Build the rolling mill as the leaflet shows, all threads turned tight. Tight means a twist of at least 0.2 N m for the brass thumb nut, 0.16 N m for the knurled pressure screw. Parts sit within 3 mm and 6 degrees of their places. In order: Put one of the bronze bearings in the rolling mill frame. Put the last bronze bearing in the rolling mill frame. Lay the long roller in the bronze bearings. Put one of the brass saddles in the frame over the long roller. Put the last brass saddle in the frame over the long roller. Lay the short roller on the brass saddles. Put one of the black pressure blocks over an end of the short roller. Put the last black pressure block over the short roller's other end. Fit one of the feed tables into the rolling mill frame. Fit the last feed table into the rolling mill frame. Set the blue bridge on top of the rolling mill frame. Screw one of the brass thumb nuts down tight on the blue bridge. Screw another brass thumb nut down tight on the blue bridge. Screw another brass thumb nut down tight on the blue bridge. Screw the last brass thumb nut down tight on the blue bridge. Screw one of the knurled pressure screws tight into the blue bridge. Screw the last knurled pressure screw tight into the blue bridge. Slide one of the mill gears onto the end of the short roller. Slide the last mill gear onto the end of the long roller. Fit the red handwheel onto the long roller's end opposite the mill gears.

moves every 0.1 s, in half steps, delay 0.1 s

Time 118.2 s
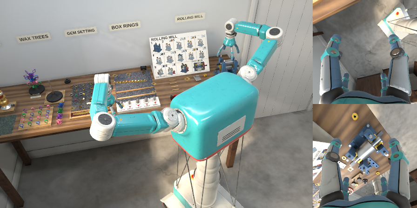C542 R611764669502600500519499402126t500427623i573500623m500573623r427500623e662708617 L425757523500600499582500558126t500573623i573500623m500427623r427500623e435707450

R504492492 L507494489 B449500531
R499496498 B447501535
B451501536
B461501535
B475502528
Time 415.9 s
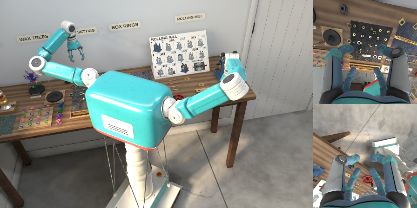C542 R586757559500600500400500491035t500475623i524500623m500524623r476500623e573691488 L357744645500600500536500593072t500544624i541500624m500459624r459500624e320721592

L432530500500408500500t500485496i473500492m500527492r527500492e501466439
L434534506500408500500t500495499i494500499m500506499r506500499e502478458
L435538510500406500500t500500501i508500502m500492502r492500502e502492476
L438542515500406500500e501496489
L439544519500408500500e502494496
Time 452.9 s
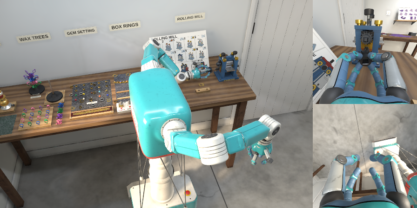C542 R598757442500600500427500568035t500475623i524500623m500524623r476500623e537690405 L576793662595500532522428435020t500519622i516500622m500485622r483500623e480747674

L491508512504526502500
L498504507
hold
Lt500477486i472500482m499527483
hold
hold
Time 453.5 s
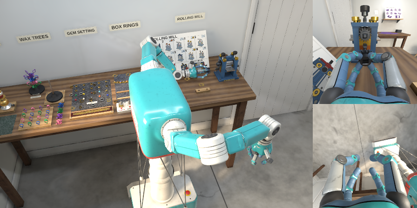C542 R598757442500600500427500568035t500475623i524500623m500524623r476500623e537690405 L574795664599501517513429430020t500519622i516500622m500485622r483500623e475742674

L518494504503502498500
L537490509506504498500
L545492508
L539496508
L521496504
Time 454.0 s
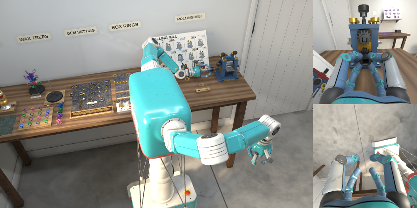C542 R598757442500600500427500568035t500475623i524500623m500524623r476500623e537690405 L581794665599499515511431428020t500518622i516500622m500484622r483500623e478744674

L506496501
hold
hold
L503496500
L506496501
L508496501
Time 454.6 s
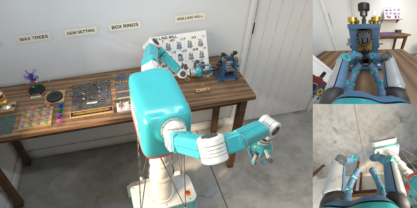C542 R598757442500600500427500568035t500475623i524500623m500524623r476500623e537690405 L584794665599499515511431428020t500518622i516500622m500484622r483500623e480746674

L510498503
L510498503
L511496501
L511496501m499526483
L510496503
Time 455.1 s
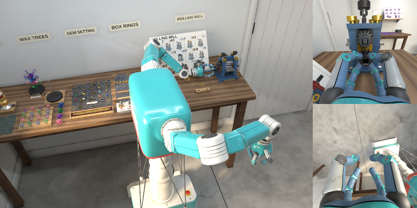C542 R598757442500600500427500568035t500475623i524500623m500524623r476500623e537690405 L586794666599500515511431429020t500518622i516500622m500484622r483500623e481747674

L510496503
L508496501
L508496501m499526483
L508496501m499526483
L508496501m499526483
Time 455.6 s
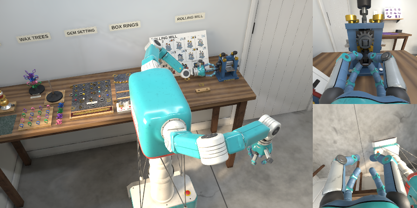C542 R598757442500600500427500568035t500475623i524500623m500524623r476500623e537690405 L589795667599499515511431428020t500518622i516500622m500484622r483500623e483748674

L508496501m499526483
L508496501m499526484r530500481
L506496501m499526484
L506496501t500477485m499526483
L508496501i473500482m498526483r530500480
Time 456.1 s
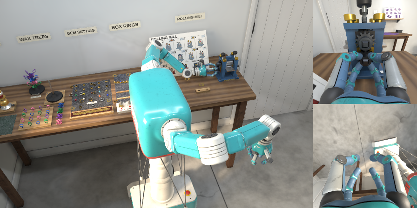C542 R598757442500600500427500568035t500475623i524500623m500524623r476500623e537690405 L591795667599499515511431428020t500518622i516500622m500484622r482500623e484749674

L508496501m498526483
Lm498526483
L500496500m498526484
Lm498526484
Lm498526483
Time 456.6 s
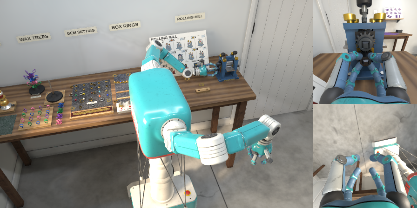C542 R598757442500600500427500568035t500475623i524500623m500524623r476500623e537690405 L592794667599499515511431428020t500518622i516500622m500484622r482500623e484749674

Lm498526483
Lm498526483
Lm498526483
Lm498526484
R499498498 Lm498526484
R496496495502502499500 Lm498526484
R494494492 Lm498526484
R491494492503504500500 Lm498526484
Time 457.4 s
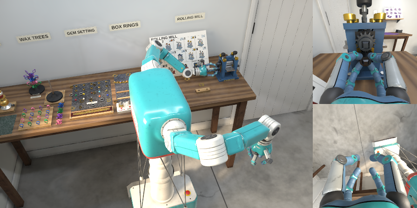C542 R598756441501600500428500569035t500475623i524500623m500524623r476500623e537690404 L592794667599499515511431428020t500518622i516500622m500484622r482500623e484749674

R491496492504506499500 Li473499483m498526484r530499480
R488496491504506499500 Li473499483m497526484r530499480
R487496490506504501500 Li473499483m497526484r530499480
R487498493507504502500 Li473499483m497526484r530499480
R485500497507504502500 Li473499483m497526484r530499480
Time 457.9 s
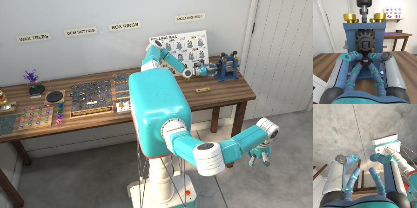C542 R595756439501600505431497572035t500475623i524500623m500524623r476500623e534695399 L592794667599499515511431428020t500518622i516500622m500484622r482500623e484749674

R484502502508502501500e496538472 Li473499483m497526484r530499480
R486504508508500501500e504548472 Li473499483m497526484r530499480
R488508514507498502500e513548477 Li473499483m497526484r530499480
R488508520505496504500e518546481 Li473499483m497526484r530499480
R488506527505492504500 Li473499483m497526484r530499480
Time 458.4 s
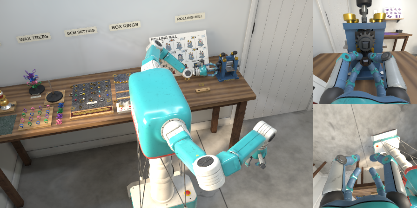C542 R591757441499599512431491572035t500475623i524500623m500524623r476500623e534706392 L592794667599499515511431428020t500518622i516500622m500484622r482500623e484749674

R490506533505490504500e532544493 Li473499483m497526484r530499480
R491506537502490503500e539542498 Li473499483m497526484r530499480
R492502542498488501500e542534502 Lt499477485i473499483m497526484r530499480
R492498542497486500500e543524510 Lt499477485i473499483m497526484r530499480
R492496542497484500500e544518514 Lt499477485i474499483m497526484r530499480
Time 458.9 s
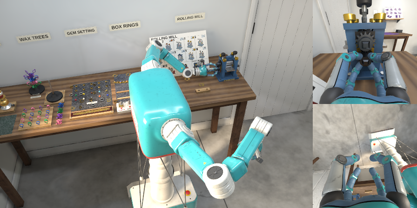C542 R589759451496599513425488565035t500475623i524500623m500524623r476500623e543717390 L592794667599500515511431428020t500518622i516500622m500484622r482500623e484749674

R491496540494484499500e545518516 Lt499477485i474499483m497526484r530499480
R494494538493484498500e543508520 Lt499477485i474499483m497526484r530499480
R494492535492486496500e542506521 Lt499477485i474499483m497526484r530499480
R493490531492488496500e536502520 Lt499477485i474499483m497526483r530499479
R492492526492488496500e530496519 Lt499477485i474499483m497526483r530499479
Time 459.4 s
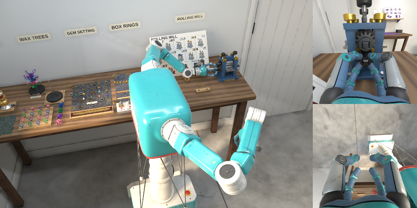C542 R588758461497600506416494554035t500475623i524500623m500524623r476500623e555720395 L592794667599500515511431428020t500518622i516500622m500484622r482500623e484749674

R494492522494490495500e525494519 Li474499484m497526484r530499480
R495492516495492496500e519496515 Li474499484m496526484r530499480
R496494511495494496500e514496512 Lt499477485i474499484m496526484r530499480
R496494508e509496508 Lt499477485i474499484m496526484r530499480
R498496504499498498500e504496505 Lt499477485i474499484m496526484r530499480
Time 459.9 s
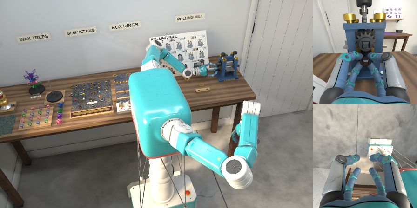C542 R587757466500600500412500548035t500475623i524500623m500524623r476500623e561719400 L592794667599499515511431428020t500518622i516500622m500484622r482500623e484749674

Lt499477485i474499484m496526484r530499480
Lt499477485i474499484m496526484r530499480
Lt499477485i474499484m496526484r530499480
Lt499477485i474499484m496526484r530499480
Lt500487494i486499493m498514493r517499492
Lt500500499i499500500m500501500r501500500
Lt500501500i501500500m500499500r499500500
Lt500502500i502500500m500498500r498500500
Lt500503500i503500500m500497500r497500500
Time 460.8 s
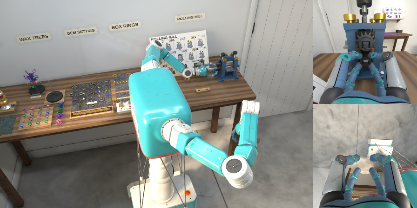C542 R587757466500600500412500547035t500475623i524500623m500524623r476500623e562718400 L592794667599499515511431428024t500520622i518500623m500482623r480500624e484749674

Lt500505500i507500500m500493500r495500500
L485498497m500492500r494500499
L460500491m500491500r494500499
L453490476496508505500t500501501i503500501m500496501r497500500
L472472451487524515500r500500501
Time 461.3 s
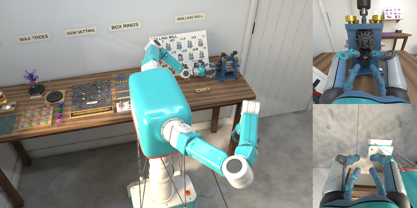C542 R587757466500600500412500547035t500475623i524500623m500524623r476500623e562718400 L587794666599500515511431429038t500525622i524500623m500474623r474500622e482748674

L497458437481536525500m500501500
L514448436482538529500r501500500
L517444441484534535500
L514444446485530537500
L509446453489528539500
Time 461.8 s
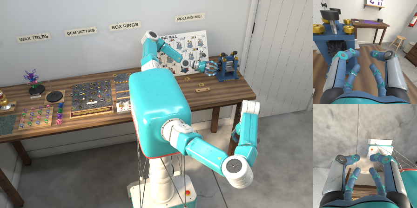C542 R587757466500600500412500547035t500475623i524500623m500524623r476500623e562718400 L588783649595525483509423437038t500525623i525500623m500474623r474500623e477732674

L501450459492526542500
L493450465495522542500
L486450473498516542500
L478448482500512546500
L470448491503510546500
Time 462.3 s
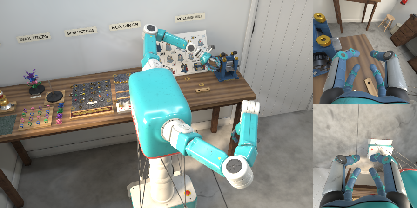C542 R587757466500600500412500547035t500475623i524500623m500524623r476500623e562718400 L586770640574557464527426438038t500525623i525500623m500474623r474500623e478720672

L460446498507506545500
L455444504510502545500
L447440511513498546500
L441436515514494545500
L431438518517490545500
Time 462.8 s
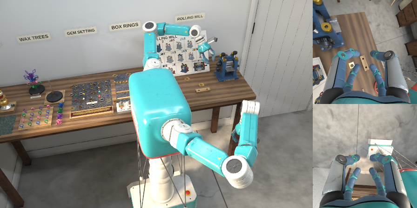C542 R587757466500600500412500547035t500475623i524500623m500524623r476500623e562718400 L574756641543585469553448432038t500525623i525500623m500474623r474500623e480715671

L418448518520488542500
L412474520522486541500
L414512526525482542500
L428536528525482536500
L448542525521484527500
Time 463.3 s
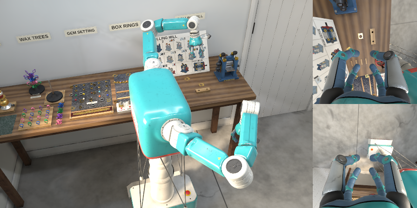C542 R587757466500600500412500547035t500475623i524500623m500524623r476500623e562718400 L552750648510599492575487435038t500525623i525500623m500474623r474500623e478711670

L468530517512490516500
L485514507
hold
L499498498501500502500
hold
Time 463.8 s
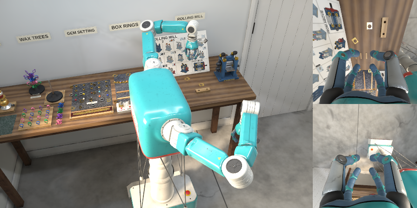C542 R587757466500600500412500547035t500475623i524500623m500524623r476500623e562718400 L546756651501600500579500439038t500525623i525500623m500474623r474500623e476712670

hold
B503500500
B511500500
B522500499
B534500498
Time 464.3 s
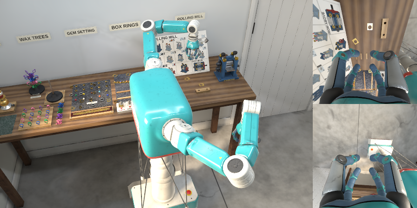C542 R589756467501600500412501547035t500475623i524500623m500524623r476500623e564718401 L549756651500600501579500439038t500525623i525500623m500474623r474500623e479712670

B544500497
B553500496
B559500495
B563499495
B565499496
